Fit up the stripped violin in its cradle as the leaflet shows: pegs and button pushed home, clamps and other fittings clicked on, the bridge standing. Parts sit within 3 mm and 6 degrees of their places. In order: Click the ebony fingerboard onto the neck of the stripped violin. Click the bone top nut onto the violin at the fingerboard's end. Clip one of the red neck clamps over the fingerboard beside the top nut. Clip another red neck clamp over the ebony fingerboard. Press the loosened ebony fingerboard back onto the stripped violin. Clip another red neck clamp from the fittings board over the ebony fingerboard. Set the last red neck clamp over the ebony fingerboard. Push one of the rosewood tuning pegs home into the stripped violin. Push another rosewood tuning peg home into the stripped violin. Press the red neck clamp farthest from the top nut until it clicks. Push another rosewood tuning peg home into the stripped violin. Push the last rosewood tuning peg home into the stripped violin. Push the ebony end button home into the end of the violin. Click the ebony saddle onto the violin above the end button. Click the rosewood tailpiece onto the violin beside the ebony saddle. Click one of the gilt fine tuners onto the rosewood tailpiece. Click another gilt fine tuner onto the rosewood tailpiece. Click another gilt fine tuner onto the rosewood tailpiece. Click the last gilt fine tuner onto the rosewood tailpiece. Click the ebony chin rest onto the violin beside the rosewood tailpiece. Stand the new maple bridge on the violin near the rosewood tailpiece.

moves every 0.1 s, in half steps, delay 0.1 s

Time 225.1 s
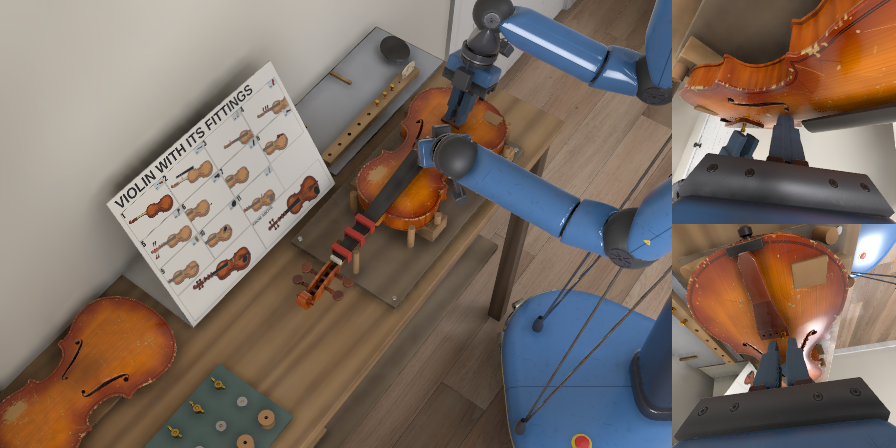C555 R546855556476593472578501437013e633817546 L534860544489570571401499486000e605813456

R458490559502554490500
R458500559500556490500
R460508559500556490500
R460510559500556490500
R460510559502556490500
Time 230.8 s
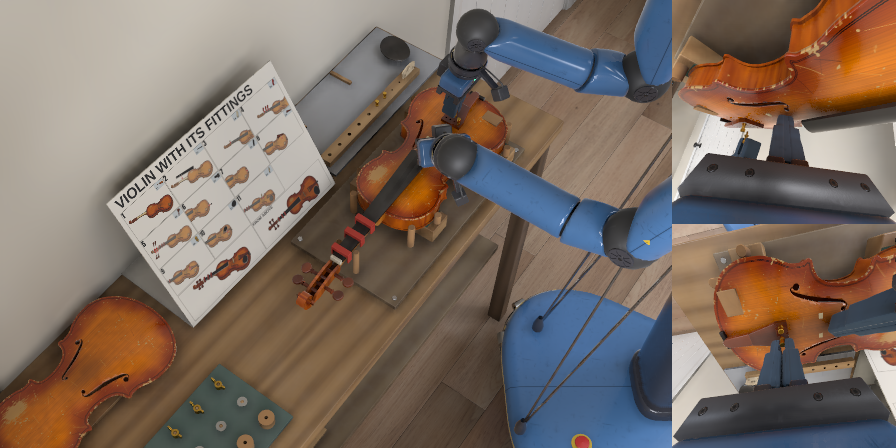C555 R544855561489599508440500420006e627817547 L534860544489570571401499486000e605813456

hold
hold
hold
R498510502
R498520502
R500520500
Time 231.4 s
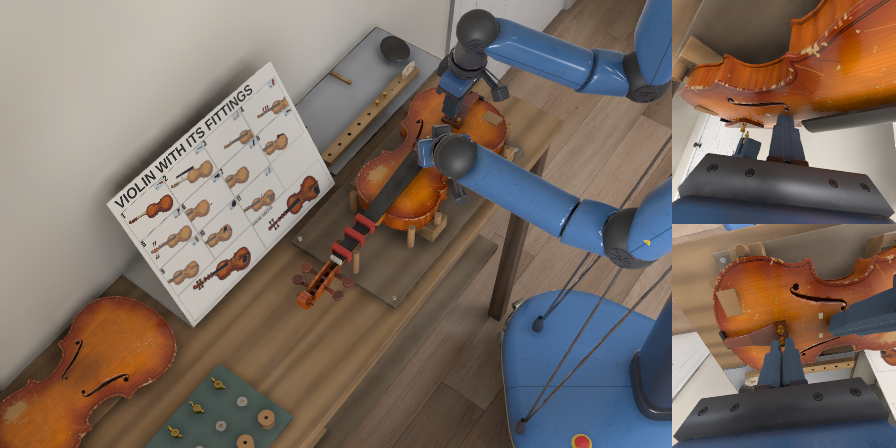C555 R544855561489599508441500420006e627817547 L534860544489570571401499486000e605813456

R500514500500500502500
R498508502
hold
hold
R498506500
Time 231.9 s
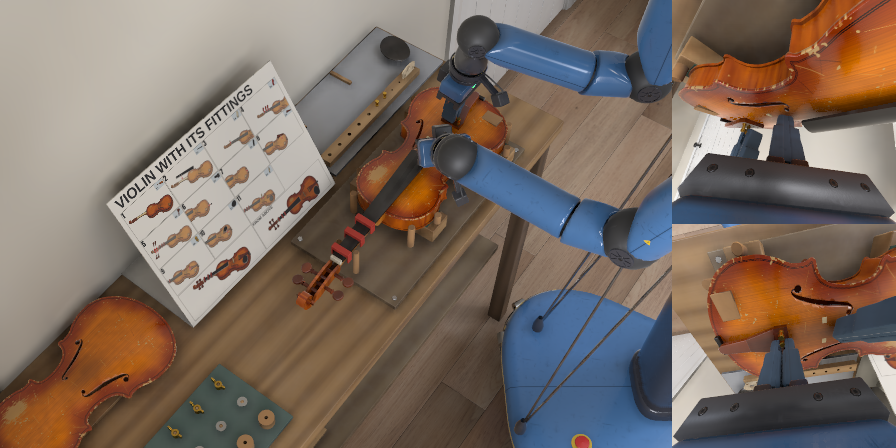C555 R544858561488599508440499420006e629817547 L534860544489570571401499486000e605813456

R498510500
R498512502
R498516502
hold
hold
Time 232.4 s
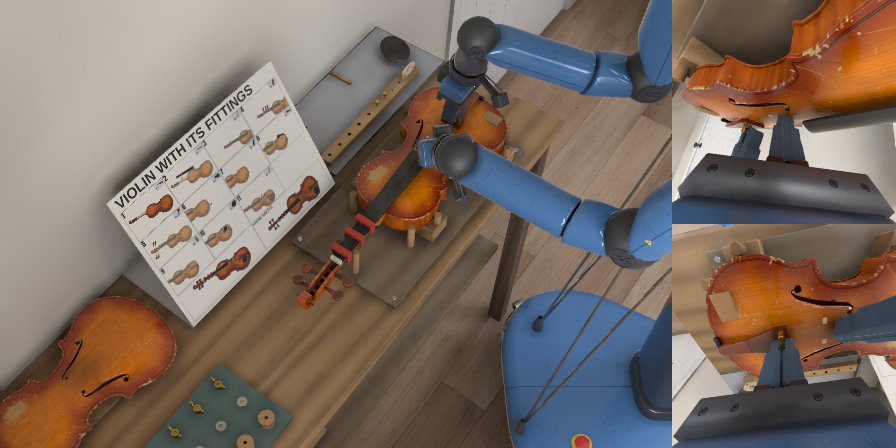C555 R544859561487599508440499420006e629817547 L535860544489570571401499486000e605813456

hold
R498508502
R498500502
R498498500
hold
hold
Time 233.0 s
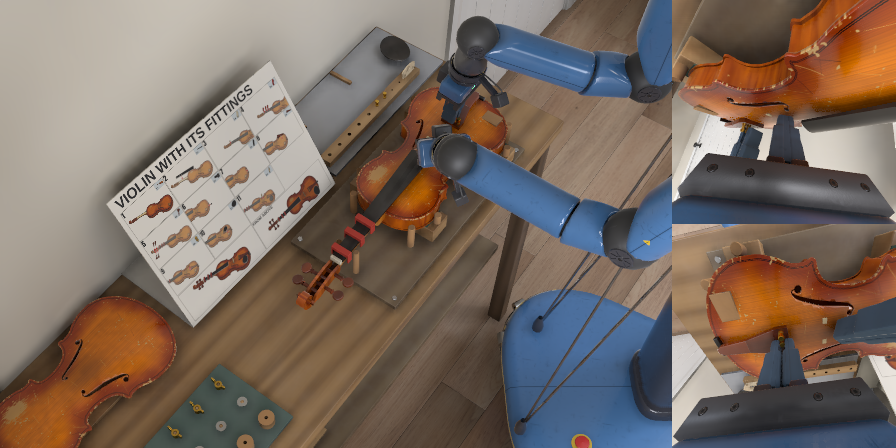C555 R544859561488599508440499420006e629817547 L534860544489570571401499486000e605813456

hold
R498500502
R498502502500500500510
R498502500500500498507
hold
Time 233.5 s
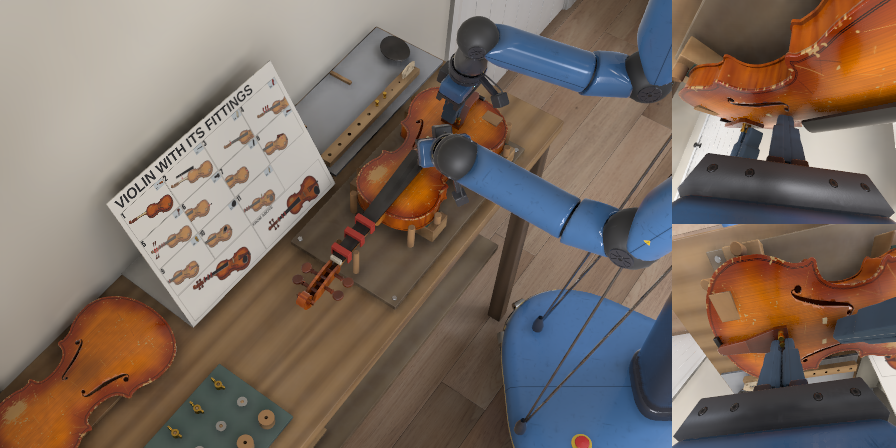C555 R544859561488599508440499420008e629817547 L534860544489570571401499486000e605813456

R498502502
hold
hold
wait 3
R495488505500502500500
R487480514500506500505
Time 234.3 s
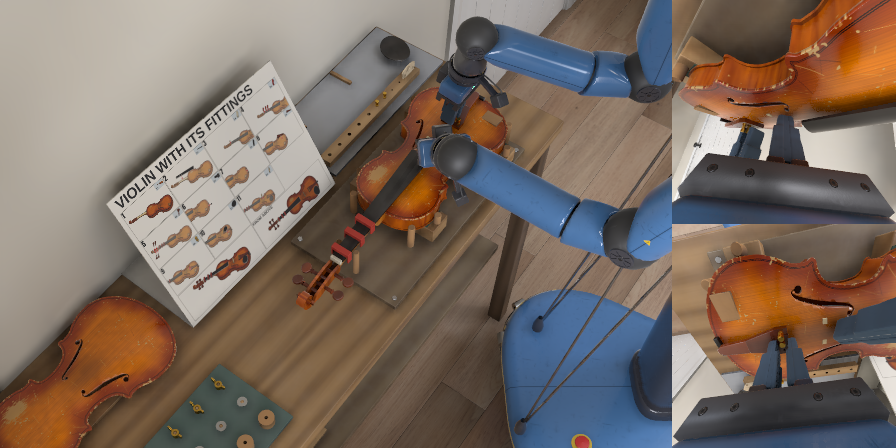C555 R544859561488599508441500420013e628817547 L534860544489570571401499486000e605813456

R464494538500516500500
R442514564500526500500
R432524576500532500500
R429526578500532500500
R429524578500532500500
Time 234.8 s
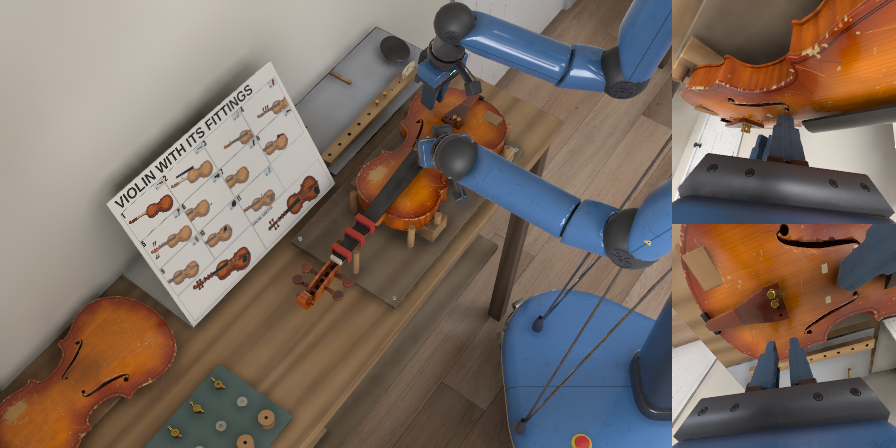C555 R534859572490599510427499432018e616816550 L534860544489570571401499486000e605813456

R431522578500532500500
R431522578500532500500
R435524573502530500500
R453526552502522500500
R474524527500512500500
